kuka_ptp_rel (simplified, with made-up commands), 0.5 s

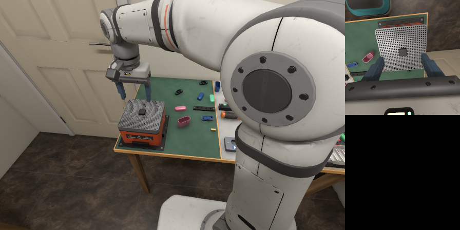R joints -46 10 96 0 74 45, 386 342 225, 1 0 -100, -2 100 0, 79. Torso joints 352. Base. Head 8 48. Camera 1 161 579, 66 9 -74, 14 -99 0

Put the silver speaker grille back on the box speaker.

PTP_REL {A1 -0.38, A2 -0.86, A3 -1.17, A4 -0.01, A5 2.02, A6 0.38}
GRIP(80.1)
